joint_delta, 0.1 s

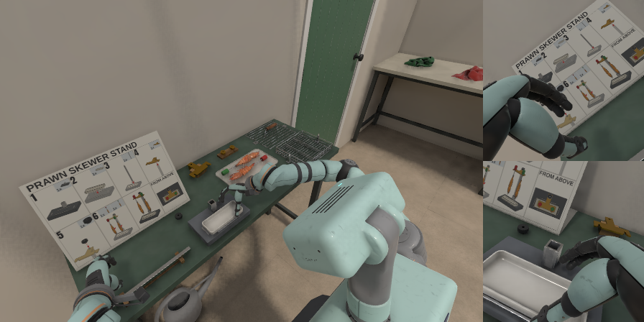R joints 83 58 -53 112 80 -73 103, 577 -50 67, -2 50 -86, 100 5 1, 71, tips 12 -5 105, 20 79 105, 6 78 105. L joints 28 74 22 127 90 -87 68, 523 330 163, 38 -21 -90, -92 -2 -38, 36, tips 13 -15 104, 20 -63 105, 5 -64 105. Torso joints 133. Base. Camera 110 266 727, 60 -49 -63, -64 -77 -2

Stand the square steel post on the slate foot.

R534528510510555472504497t500501500i500496500m500496500 L518488437473523512528489t500499500i500501500m500502500 T499 B500500500
